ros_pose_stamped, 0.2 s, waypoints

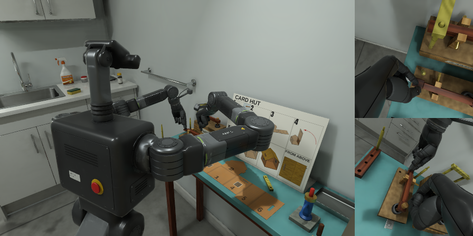R 574 -93 104, 0 0 -100, 54 84 0, 0, tips 24 46 83, 17 50 125, 6 44 75, -10 40 67, -22 38 61. L 626 39 68, -41 -45 -79, -80 -25 55, 0, tips 15 -38 124, 16 -56 125, 6 -44 75, -10 -40 66, -21 -39 59. Base. Camera -357 -504 623, 78 47 -41, 50 -87 -5
right_pose: {position: {x: 0.5741, y: -0.0931, z: 0.1041}, orientation: {x: -0.279, y: -0.960, z: -0.001, w: 0.003}}
right_gripper: {position: 0.0000}
right_thumb: {thumb_x: 0.0237, thumb_y: 0.0462, thumb_z: 0.0827}
right_index: {index_x: 0.0173, index_y: 0.0497, index_z: 0.1251}
right_middle: {middle_x: 0.0061, middle_y: 0.0436, middle_z: 0.0754}
right_ring: {ring_x: -0.0097, ring_y: 0.0400, ring_z: 0.0669}
right_little: {little_x: -0.0222, little_y: 0.0383, little_z: 0.0609}
left_pose: {position: {x: 0.6260, y: 0.0387, z: 0.0682}, orientation: {x: 0.788, y: -0.524, z: -0.049, w: 0.319}}
left_gripper: {position: 0.0000}
left_thumb: {thumb_x: 0.0154, thumb_y: -0.0380, thumb_z: 0.1244}
left_index: {index_x: 0.0164, index_y: -0.0560, index_z: 0.1253}
left_middle: {middle_x: 0.0064, middle_y: -0.0435, middle_z: 0.0745}
left_ring: {ring_x: -0.0099, ring_y: -0.0402, ring_z: 0.0659}
left_little: {little_x: -0.0209, little_y: -0.0389, little_z: 0.0593}
base: {forward: 0.0000, left: 0.0000, turn_left: 0.000}

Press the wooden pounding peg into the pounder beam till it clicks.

right_pose: {position: {x: 0.5748, y: -0.0927, z: 0.1019}, orientation: {x: -0.279, y: -0.960, z: -0.001, w: 0.003}}
right_thumb: {thumb_x: 0.0225, thumb_y: 0.0450, thumb_z: 0.0816}
right_index: {index_x: 0.0176, index_y: 0.0492, index_z: 0.1253}
right_middle: {middle_x: 0.0062, middle_y: 0.0435, middle_z: 0.0753}
right_ring: {ring_x: -0.0097, ring_y: 0.0399, ring_z: 0.0666}
right_little: {little_x: -0.0223, little_y: 0.0385, little_z: 0.0608}
left_pose: {position: {x: 0.6260, y: 0.0388, z: 0.0682}, orientation: {x: 0.788, y: -0.524, z: -0.048, w: 0.320}}
left_index: {index_x: 0.0164, index_y: -0.0562, index_z: 0.1254}
left_middle: {middle_x: 0.0056, middle_y: -0.0435, middle_z: 0.0742}
left_ring: {ring_x: -0.0100, ring_y: -0.0396, ring_z: 0.0662}
left_little: {little_x: -0.0206, little_y: -0.0389, little_z: 0.0594}
base: {forward: -0.0001, left: -0.0001, turn_left: 0.000}
